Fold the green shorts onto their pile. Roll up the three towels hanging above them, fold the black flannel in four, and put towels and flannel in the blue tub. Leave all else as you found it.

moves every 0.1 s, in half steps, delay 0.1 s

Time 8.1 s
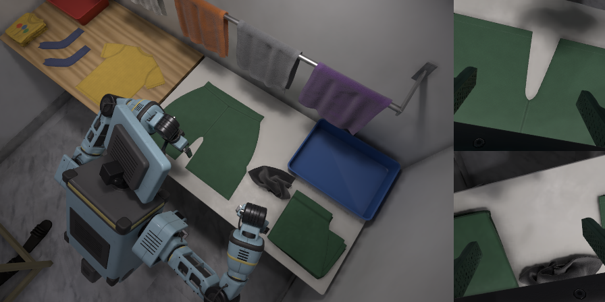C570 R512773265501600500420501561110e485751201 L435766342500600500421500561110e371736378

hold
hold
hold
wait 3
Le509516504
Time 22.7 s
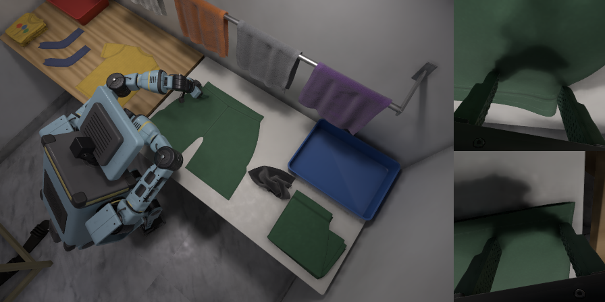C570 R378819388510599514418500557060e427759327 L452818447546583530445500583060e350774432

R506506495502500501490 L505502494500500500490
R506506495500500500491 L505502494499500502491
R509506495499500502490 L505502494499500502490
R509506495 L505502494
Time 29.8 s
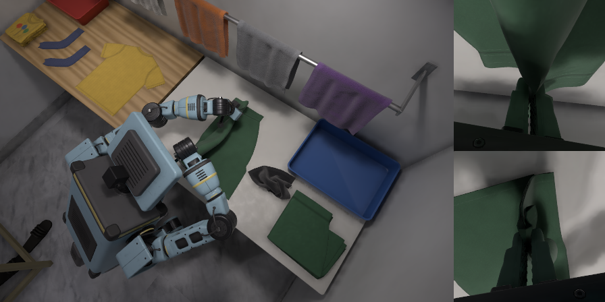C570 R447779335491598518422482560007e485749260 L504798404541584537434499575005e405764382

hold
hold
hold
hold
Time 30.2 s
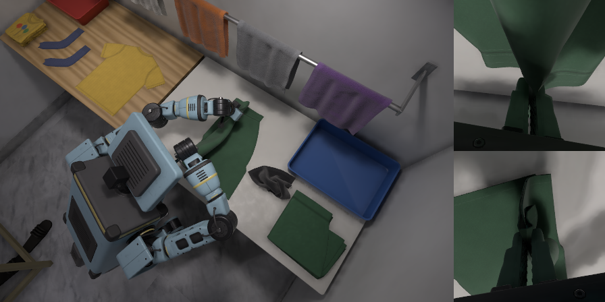C570 R447779335491598518422482560007e485749261 L503798404541584537434500575005e405764382

hold
hold
R499500502 L499500502
R495500504 L495500504 B501498500
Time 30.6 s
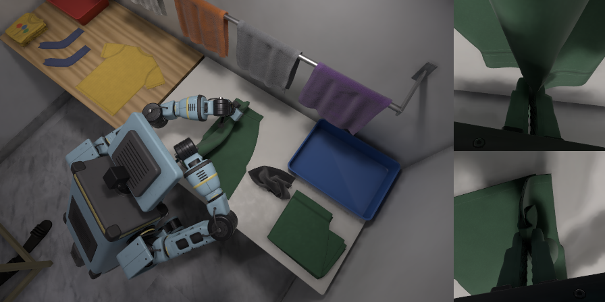C570 R447779335491598518422482560007e485749261 L503798404541584537434500575005e405764382

R492500504 L492500507 B501496500
R491500506 L492500507 B502494500
R488500509 L490500507 B502492501
R486500512 L486500509 B503491501
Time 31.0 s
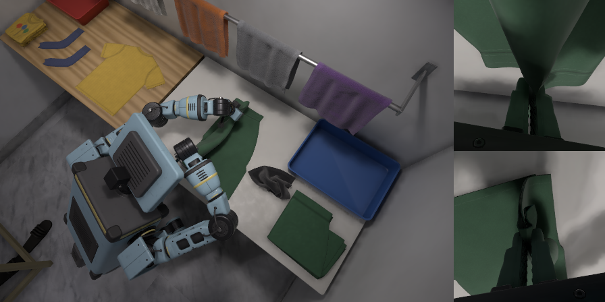C570 R447779335491598518422482560007e486749261 L503798404541584537434500575005e404764383

R483500512 L483500512 B503490501
R480498513 L482498514 B503489500
R479500514 L479500514 B504488500
R478500516 L478500516 B504487500
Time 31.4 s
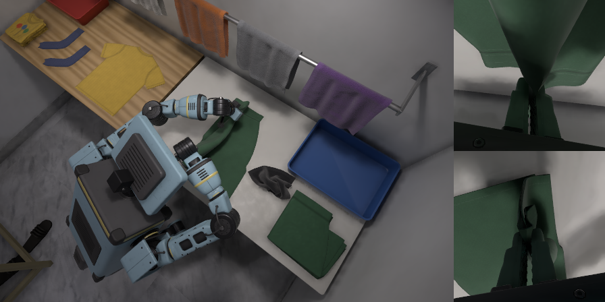C570 R447779335491598518422482560007e488748262 L503798404541584537434500575005e404764386

R477500517 L478500519 B505486501
R475500516 L477500517 B505485501
R474500518 L475498516 B505484501
R474500518 L474500518 B504484501
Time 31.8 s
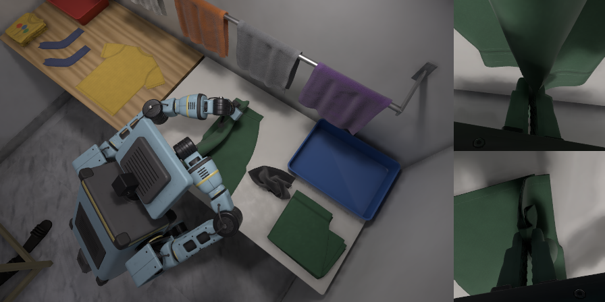C570 R447779335492598518421483559007e490747264 L503798405541584537433500575005e404765387

R471498518500502500500 L474498518500502500500 B505484501
R471500518 L475500519 B505485501
R475500519 L475500519e474496520 B505485501
R475500519 L475500519e475496519 B505485500
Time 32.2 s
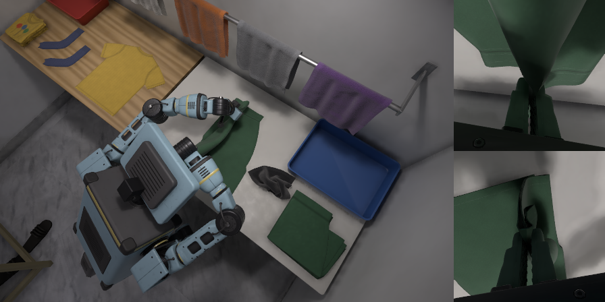C570 R446779336492598518422483560007e493746265 L503798405541584537434500575005e404765388

R475498516e482490517 L477498517e476496514 B504485500
R478500516e483490515 L478502516 B504486501
R476500514 L479500514 B504487501
R479500514 L482500514 B504489501
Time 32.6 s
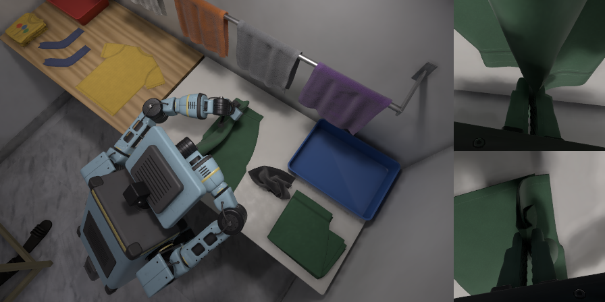C570 R447779335492598518422483560007e494745266 L503798405541584537434500575005e404764388

R483500512 L483500512 B503490500
R484500511 L484500511 B503491500
R485500509 L487500510 B502492500
R489498507 L491500508 B502493501
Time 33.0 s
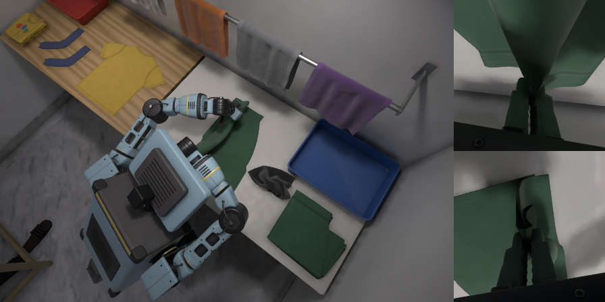C570 R447779336492598518422483560007e495744266 L503798405541584537434500575005e404765388

R492498507 L491500505 B502495500
R495500504
B500499500
L499500502
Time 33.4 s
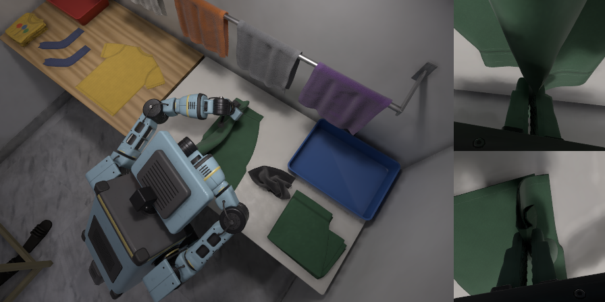C570 R447779336492598518422482560007e496744267 L503798405541584537434500575005e405765388

hold
hold
hold
hold
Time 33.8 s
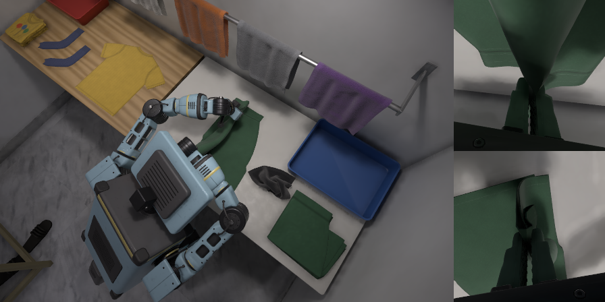C570 R447779336492598518422483560007e496744267 L503798405541584537434500575005e404765388

hold
hold
hold
hold
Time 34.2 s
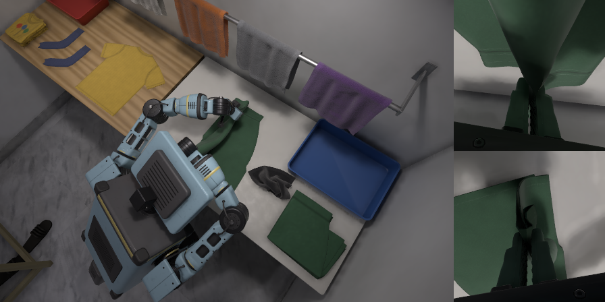C570 R447779336492598518422483560007e496744267 L503798405541584537434500575005e404765388

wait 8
R513504490505500506500 L503502500503498502500
R526510480509498515500 L505506496505496506500
R535510474511498519500 L508508493507494508500
R534510476511498519500 L508508496505494506500
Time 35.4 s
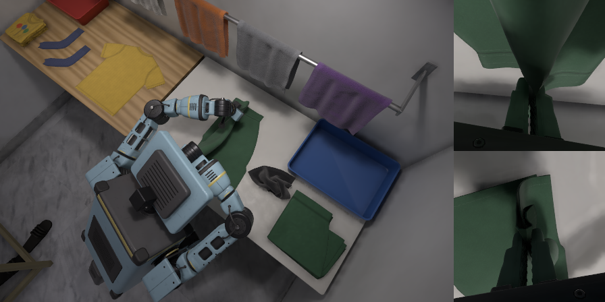C570 R451781332483596523423473558007e503749260 L504799404537584540432495573005e407765386

R531510476512498517500 L506508499505494506500
R531510476512498517500 L505508496507494508500
R534510476511498519500 L506508495507494508500
R533512477511498519500 L506508495505496506500
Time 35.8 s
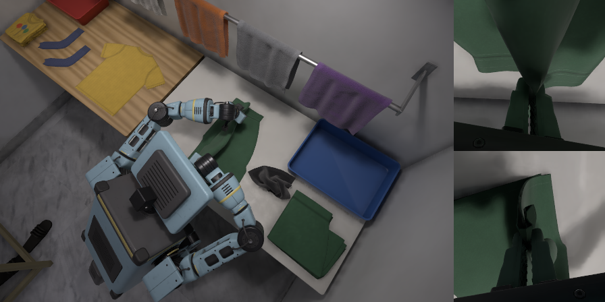C570 R457783328473591530426460554007e511756252 L505801404531584545429489570005e411765384

R529518479509498517500 L505510496505496506500
R525526481509498515500 L506510495507496508500
R523530483511500516500e522542449 L508510496505496509500
R525532481511500516500e519548449 L508512493504496508500
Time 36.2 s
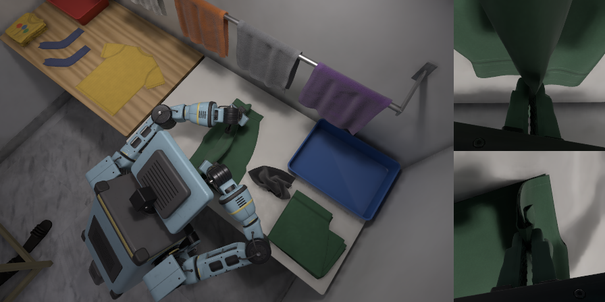C570 R464788323460583538432445549007e519769238 L507803403524583549428481567005e416765379

R523532480511498516500e515550451 L508512493505496506500
R523532483511498516500 L506512495507496508500
R523530483511498516500 L506510495507496508500
R523532483509500515500 L506512495507496508500
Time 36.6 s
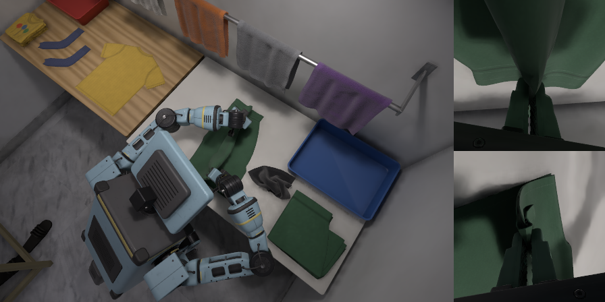C570 R468795319452576543437435544007e521777229 L508805401519583553427476564005e420765376

R519534485509500515500 L506514495505496506500
R514536488509498515500 L506516495505496506500
R513538490510498513500 L505516496507496508500
R512538491510500513500 L505518496507496508500
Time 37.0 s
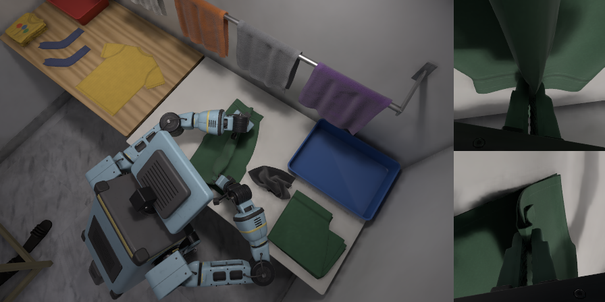C570 R472803316443566548445425537007e521790218 L509809400512581557427468560005e426767370

R513538490511500516500 L505518496508496506500
R512536491510500513500 L505518496508496506500
R508522493507500508500
R501506498
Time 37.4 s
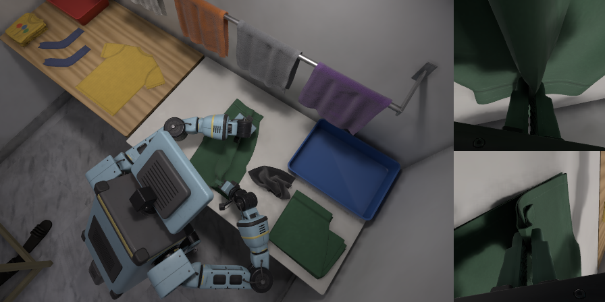C570 R475810314438558553452419532007e520797212 L510812400507579561427463557005e429769367

hold
hold
hold
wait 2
R496496502500500500508 L496498502500500500510
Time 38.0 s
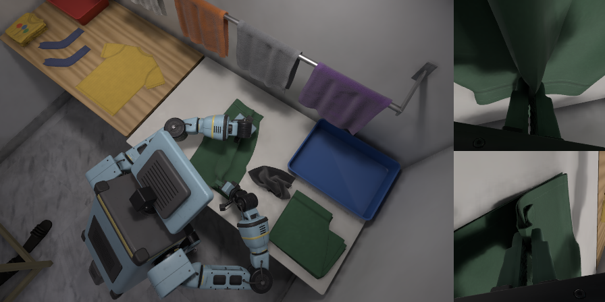C570 R475810314437557553452418532007e520798212 L510812400507579561427463557005e429770366

R495492504500500500523 L495496504500500500525
R494488505e504486505 L494492505
R494488505500500500520 L494492505500500500522
R493488502 L494492505
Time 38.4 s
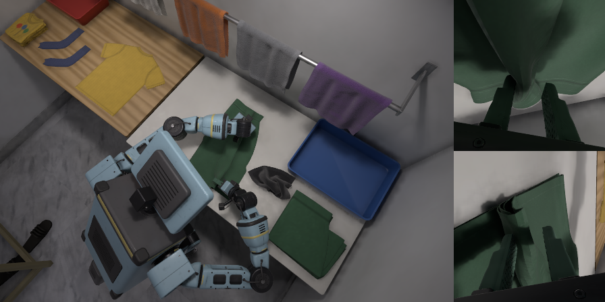C570 R473808315437557553452418532037e520797213 L509811400507579561427463557037e428769367

R497488500498500499506 L496492502500500500506
R513484490496500495500 L503484490497500498500
R533482477493500489505 L511474476495500494505
R543480470491500488500 L517468468495500491500
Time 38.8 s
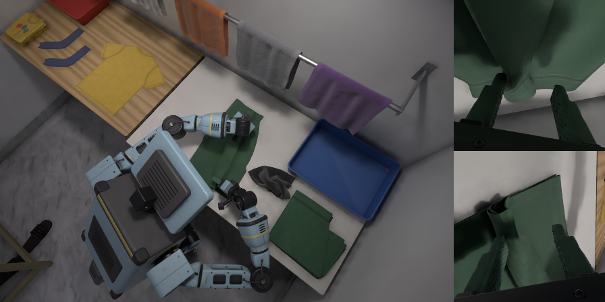C570 R476805313439561551449421534055e521793212 L510807399509580560426465557055e427767368

R545480469490500487505 L519470466492500491505
R543480468490502487500 L519470466492500491500
R542480472490502487500 L516468469495500491503e503480490
R533476483488502483500 L506468476493500489500e492476504
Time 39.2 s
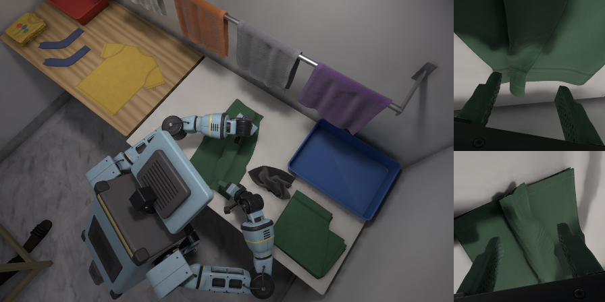C570 R484801307445569547443428539060e521789209 L513801392514582556424473559063e428765366

R524470496484502478505 L493468482489500489500
R519468502484502475500 L486466489487500487500
R516468502484500475500 L487466490487500487505
R519468502484502475500 L490466487487500487500
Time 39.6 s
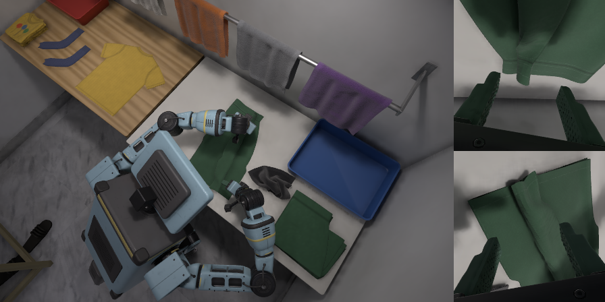C570 R490793305460583539432445548065e522778214 L511793388522585549422486561068e423760371

R519466502484502475505 L488466486487498487500
R520466500484502475500e494446534 L487468487487498487500
R517468501486502476500e492448529 L489470489489500489500
R512480501491502485500 L493480492
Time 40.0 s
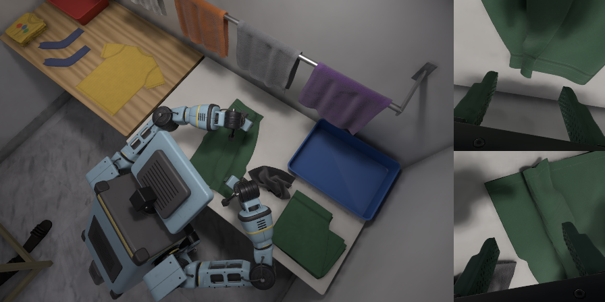C570 R494787305474592530425461554070e521769220 L509787386529586541421497561068e420758374

L498492496497500498503
hold
hold
L499500502
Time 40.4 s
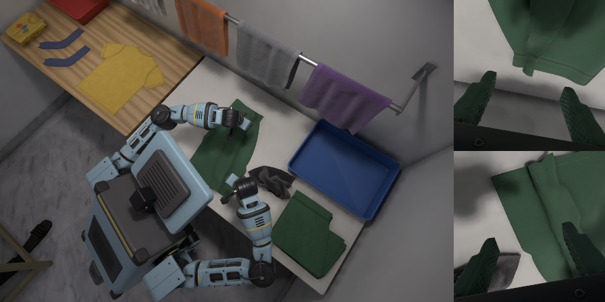C570 R495785306478594527424466556070e521766222 L508785385531587539421500561071e418757376

hold
hold
hold
R477516523498496493489 L482516501500498500488
R453532547494494485478 L464534500499494502477
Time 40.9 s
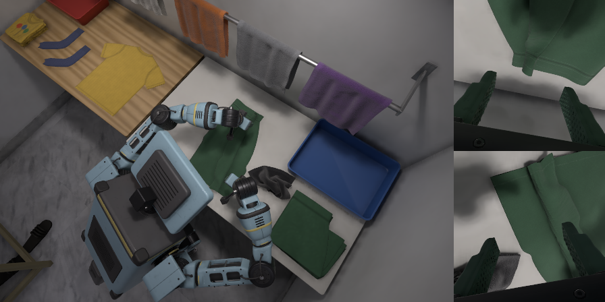C570 R494786306478594527424466556070e521766222 L508785385531587540421500561070e418757376

R441538560491494483500 L456542504499492502500
R443536560492496484484 L458540503499492502487
R446534557493496482500e473482580 L459538501499494502500e468514528
R443534557494494482488e467480581 L459538501499494502489e468512525
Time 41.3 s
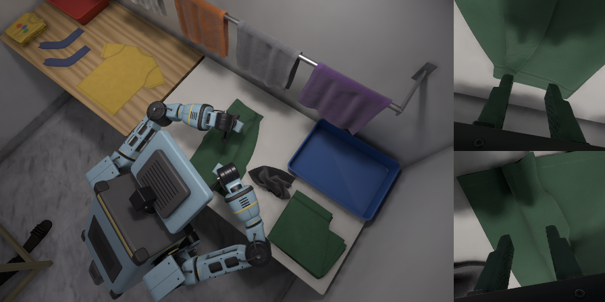C570 R482794319489597520418480554037e518764238 L499794386528587541417500556036e411761382

R442536559493494482500 L458540502497492500500e469512524
R445536558493494482489 L458540503497492500489e469520524
R446536557492494484500 L458540502498492503500e471520521
R448534554494496485500 L460536502499492502500
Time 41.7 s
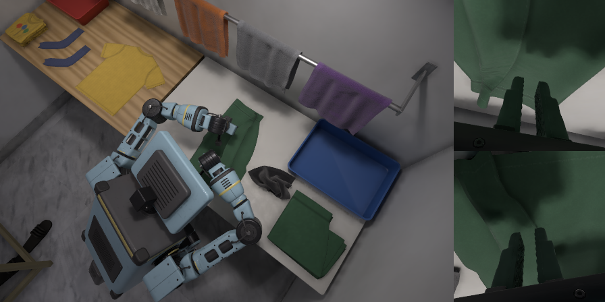C570 R471801331502599514414494551014e510761257 L490803386525588541415500552014e404764388

R462532536497498490500 L473532499
R481530515 L488528499
R492528507 L498522499
R492528507 L497522500
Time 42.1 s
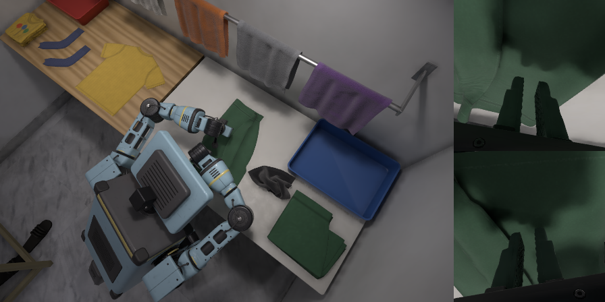C570 R464809338507599512413500550014e502762268 L485810386523588541413500549014e400768391

R489528507 L494522501
R489528507 L496522499
R491528505 L497522498
R492526507 L497522498
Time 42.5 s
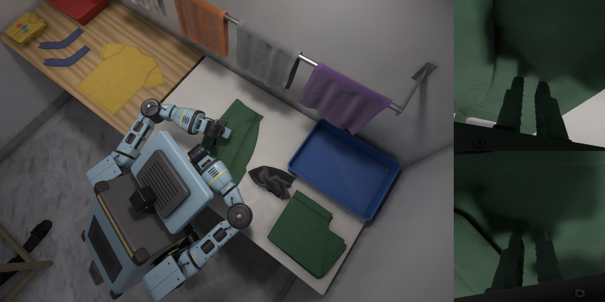C570 R462815340507599512413500550014e501765270 L484815386523588541413500550014e399771392

R495516504 L497514500
hold
R500500500
hold
L501500498
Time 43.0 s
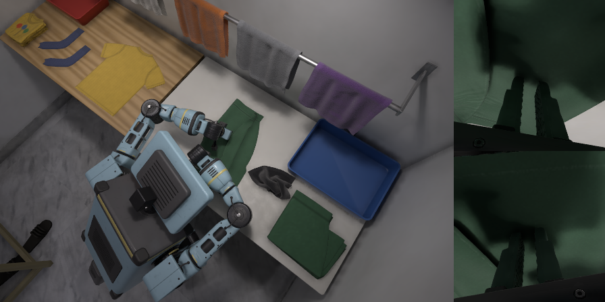C570 R461817340507599512413500550014e501766271 L484816386523588541413500550014e399772392

R508502496 L505500496
R517502491 L512502494
R521502489 L516502492
R521502489 L519502489
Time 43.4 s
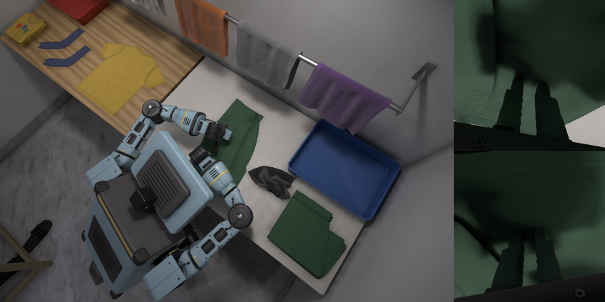C570 R463817339507599512413500550014e502767270 L485817385523588541413500549014e400772391

R523502487 L520500488e519492489
R527500485 L524500486
R529500485 L527500485
R529500485 L527500485
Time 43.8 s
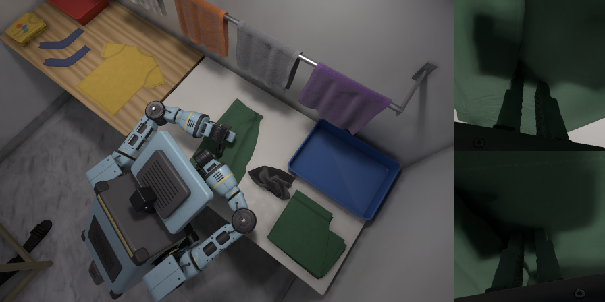C570 R468818336507599512413500550014e505767266 L490817382523588541413500549014e405771389

R528500486 L527500485
R528500486 L527500485
R527500485 L527500485
R528500484 L527500485
